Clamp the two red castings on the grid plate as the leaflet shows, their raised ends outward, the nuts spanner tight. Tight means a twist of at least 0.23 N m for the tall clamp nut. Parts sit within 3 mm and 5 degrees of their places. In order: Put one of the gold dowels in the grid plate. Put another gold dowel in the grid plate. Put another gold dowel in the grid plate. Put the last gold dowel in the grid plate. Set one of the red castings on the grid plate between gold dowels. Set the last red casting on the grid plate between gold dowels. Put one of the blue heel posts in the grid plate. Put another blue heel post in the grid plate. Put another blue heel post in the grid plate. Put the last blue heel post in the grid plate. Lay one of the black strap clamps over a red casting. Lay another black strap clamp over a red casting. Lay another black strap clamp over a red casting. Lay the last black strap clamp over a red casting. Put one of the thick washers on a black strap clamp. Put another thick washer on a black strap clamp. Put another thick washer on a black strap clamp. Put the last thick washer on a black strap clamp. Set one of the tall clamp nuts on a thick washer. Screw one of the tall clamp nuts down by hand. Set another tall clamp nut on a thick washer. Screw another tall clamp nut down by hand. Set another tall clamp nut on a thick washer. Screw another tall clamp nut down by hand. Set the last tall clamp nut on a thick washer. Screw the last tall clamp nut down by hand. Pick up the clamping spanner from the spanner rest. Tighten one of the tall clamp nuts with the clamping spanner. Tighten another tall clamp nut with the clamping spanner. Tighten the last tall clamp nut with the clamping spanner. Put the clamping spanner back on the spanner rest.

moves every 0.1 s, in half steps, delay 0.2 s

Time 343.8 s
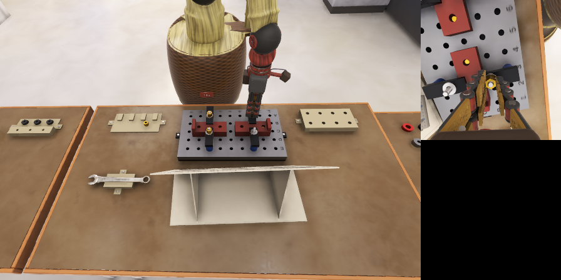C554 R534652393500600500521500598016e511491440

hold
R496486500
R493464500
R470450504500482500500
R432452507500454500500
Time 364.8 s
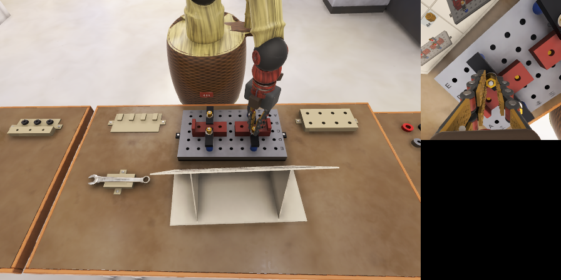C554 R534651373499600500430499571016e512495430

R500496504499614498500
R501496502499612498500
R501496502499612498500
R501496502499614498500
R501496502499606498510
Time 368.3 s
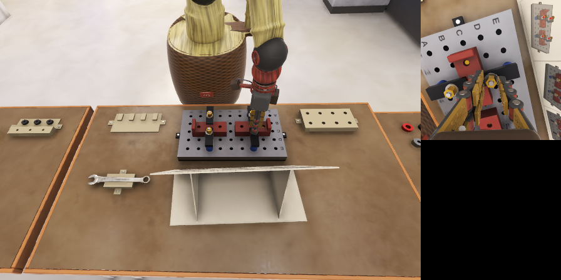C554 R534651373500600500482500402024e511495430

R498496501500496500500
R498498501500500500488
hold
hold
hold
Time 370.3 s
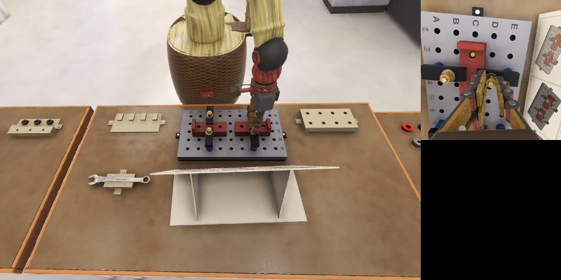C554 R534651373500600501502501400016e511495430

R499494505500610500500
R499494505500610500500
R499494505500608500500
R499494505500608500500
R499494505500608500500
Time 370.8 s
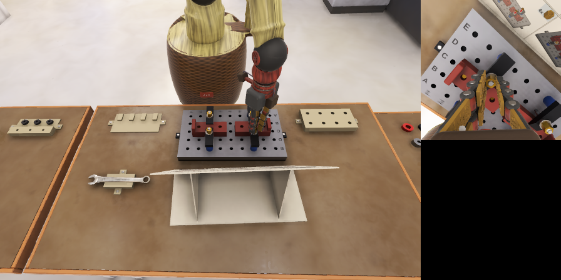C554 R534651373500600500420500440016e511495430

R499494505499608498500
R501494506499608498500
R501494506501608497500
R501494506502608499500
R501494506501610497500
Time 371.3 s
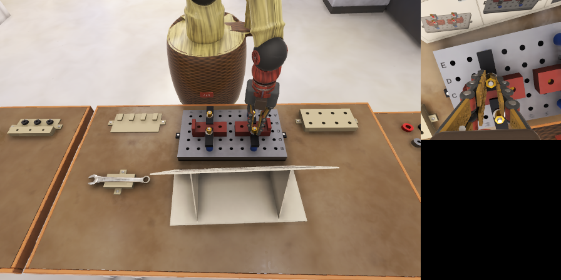C554 R534651373499600499405500530016e511495430

R501494506501610497500
R500494504501608497500
R502494503502608499500
R502494503500608500500
R502494503499608498500
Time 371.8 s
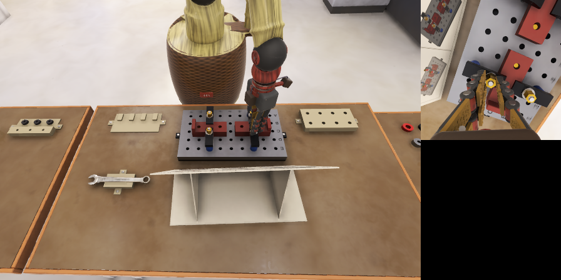C554 R534651373500600500469500595016e511495430

R502494503499608498500
R502494503499610498500
R502494503499602498510
R502494503499566498509
hold
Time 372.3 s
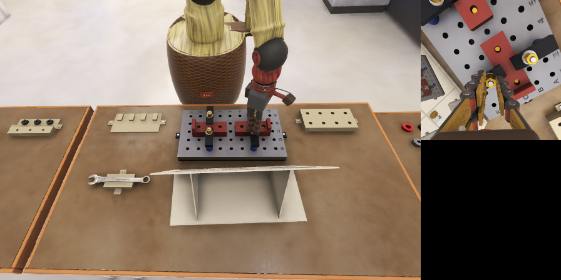C554 R534651373499600500560500580016e512495430

hold
hold
R498496501
R496498500500494500500
R496498500500460500500
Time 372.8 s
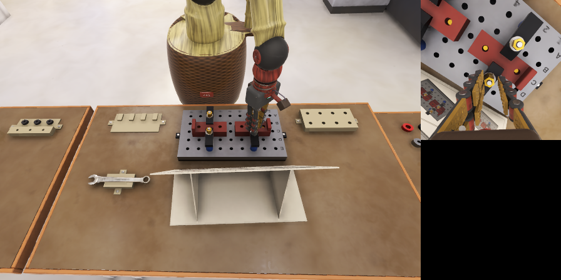C554 R535651373500600500580500560025e512495430

R497498502500420500500
R499498503500398500500
R499496503500392500500
R499496503500392500500
R497496502500392500500
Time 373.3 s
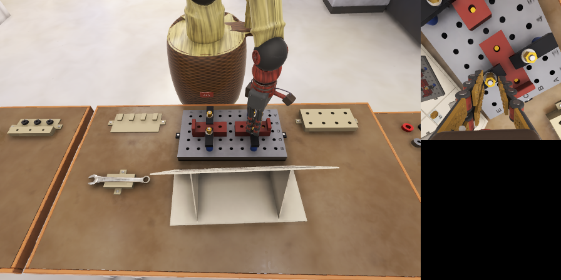C554 R534651373500600500545500589025e511495430

R497498502500394500500
R497496502500394500500
R498496504501392502500
R499496503501392502500
R499498503500394500500
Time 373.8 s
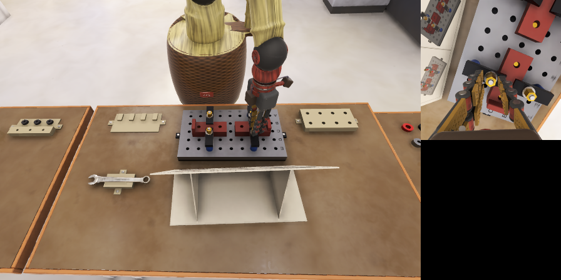C554 R534651373500600500453500588025e511495430

R498498501502394499500
R497496502500392500500
R498496501500392500500
R499496503500394500500
R499496503500394500500
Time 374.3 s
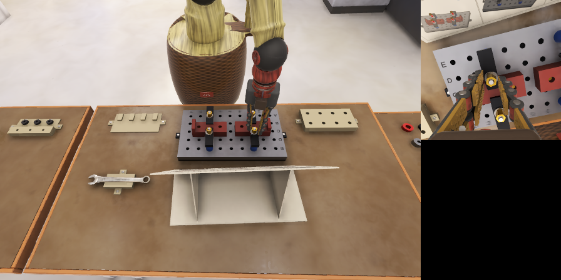C554 R534651373500600500401500513025e511495430

R498496501500392500500
R497496502500392500500
R497498502500394500500
R498496501500394500500
R499496503500392500500
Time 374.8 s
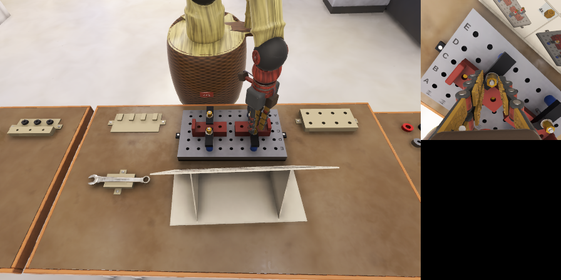C554 R534651373500600500432500426025e511495430

R499496503500400500500
R498498504500436500500
R498498501500474500500
R498496501
R498496501498500501488
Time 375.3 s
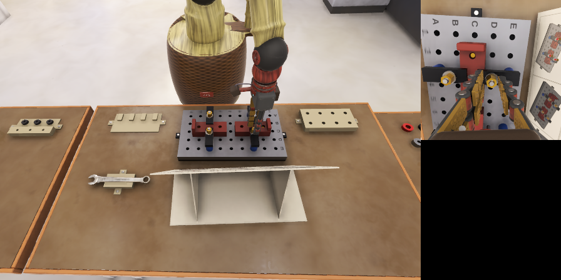C554 R534651373500600501509501400025e511495430

hold
hold
hold
hold
hold
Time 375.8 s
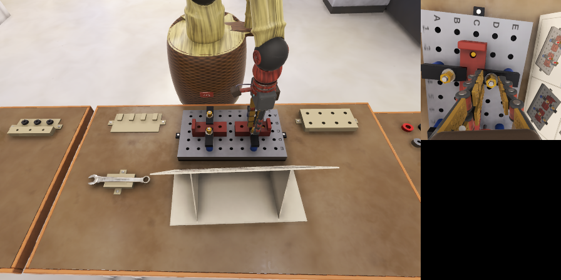C554 R534651373499600500511500401024e512495430

hold
hold
R498496504502500499496
hold
hold
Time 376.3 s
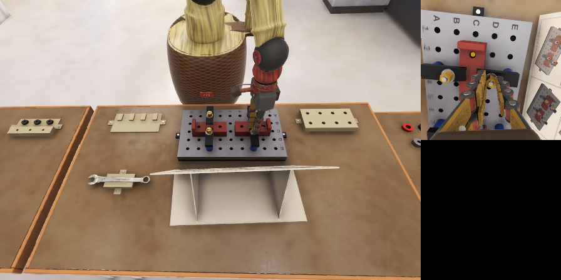C554 R534651373499600500511500401016e512495430

R498496504500500500500
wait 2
R498496504500544500500
R498496504500590500500
R498496504500612500500
R499496505500614500500
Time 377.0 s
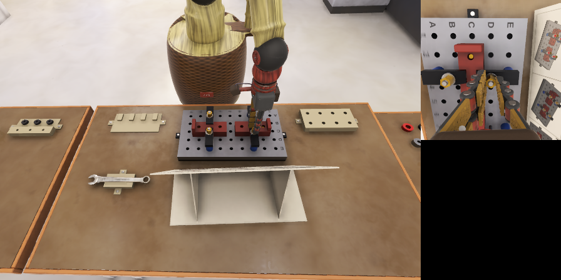C554 R534651373500600500492500400016e511495430

R499496505500614500500
R499496505500614500500
R499496505499614498500
R500496507499614498500
R500496507502614499500
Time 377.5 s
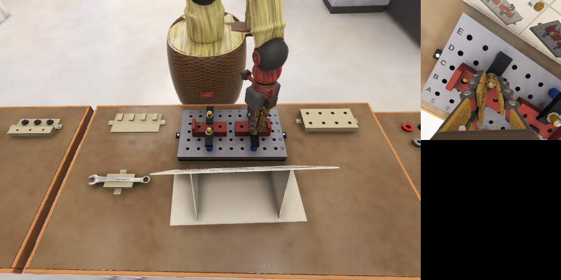C554 R534651373500600500412500453016e511495430

R500496507502614499500
R500496507502616499500
R501496506499616498500
R501496506501614497500
R501498506501614497500
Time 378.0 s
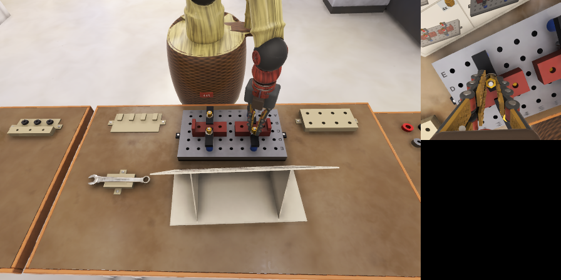C554 R534651373499600500413499549016e511495430

R501498506501614497500
R503498505501614497500
R503498505499614498500
R502496503499608498500
R502496503501570497500
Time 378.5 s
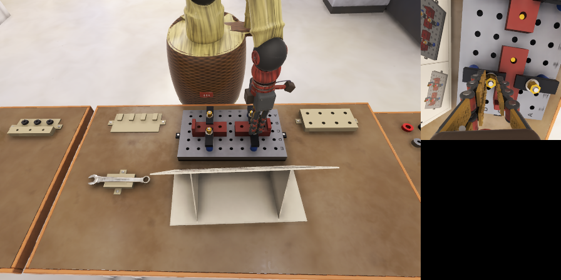C554 R534651373500600500494500600016e511495430

R502496503501530497500
hold
hold
R502496503500528500500
R502496503499556498500
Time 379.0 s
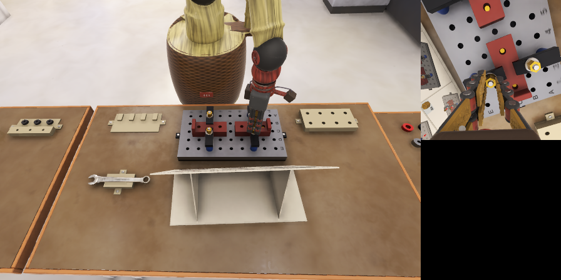C554 R534651373500600500535500594016e511495430

R502496503499570498500
R501496502501566497500
R501496502502544499500
hold
R498496501500490500500
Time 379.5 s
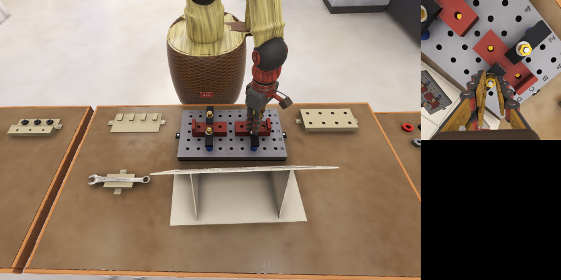C554 R534651373500600501573500568016e512495430

hold
hold
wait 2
R498496501499500498510
R498496501499500498509
hold
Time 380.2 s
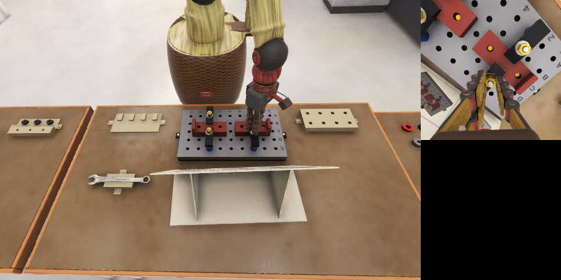C554 R534651373499600501572500570016e512496429

hold
hold
R498498504
hold
hold
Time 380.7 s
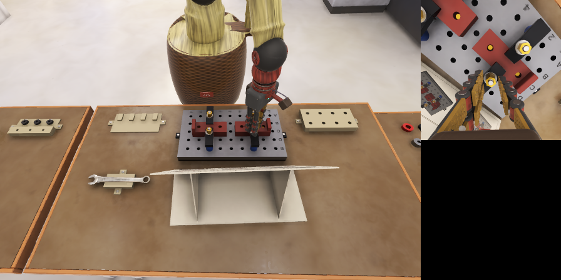C554 R534651373500600501572500570025e511496430

R495486503
R489466502500498500500
R469454495498494501497
R435458487498488501500
R405470479500484500500
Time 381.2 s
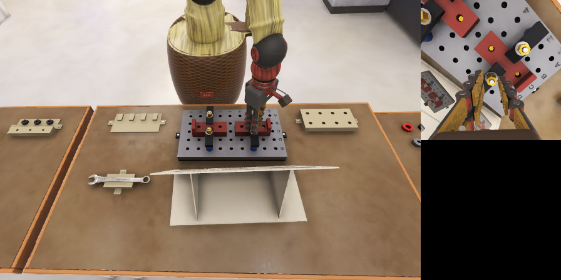C554 R533648373500600500571500571025e510494431

R393484475500482500500
R390494474501480502500
R388498475501480502500
R388498475501480502500
R389498477499480503500
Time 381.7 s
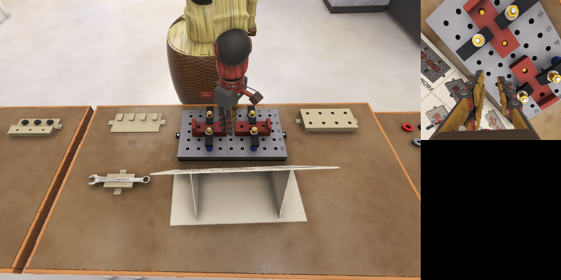C554 R508643367501600500559499581022e499491433

R389498477499480503500
R388498475499480503500
R388498471499480503500
R390498470499480503500
R390498467499480503500
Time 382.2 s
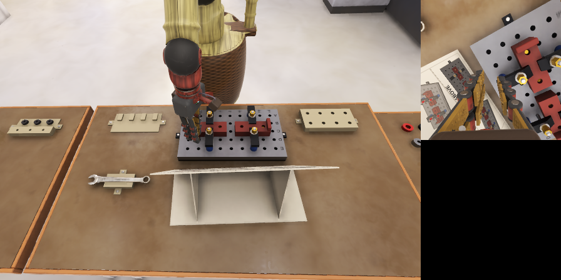C554 R480643360501600500544499590022e487493428

R391498464499480503500
R393498460498480501500
R398498456498480501500
R400502452499480503500
R404512447499480503500
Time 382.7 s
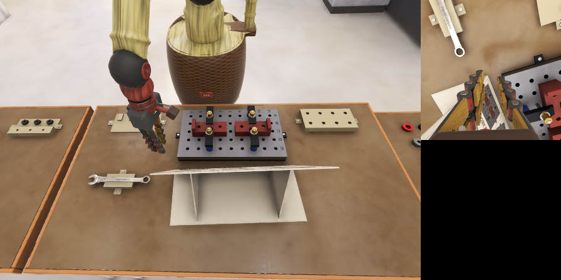C554 R453643350501600500528500596022e474497422

R414530448499480503500
R431556457499480503500
R451570468499482503500
R474572483498486501500
R491562493498490501500
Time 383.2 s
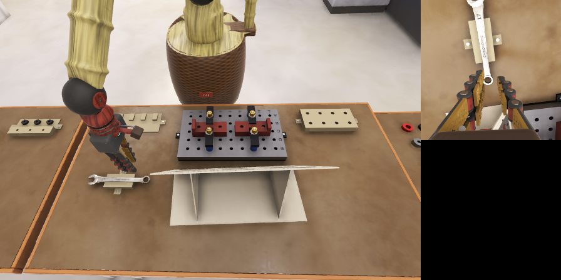C554 R432649338501600500512500599022e461509411

R501546502
R503528501497498502500
R503510501
hold
hold
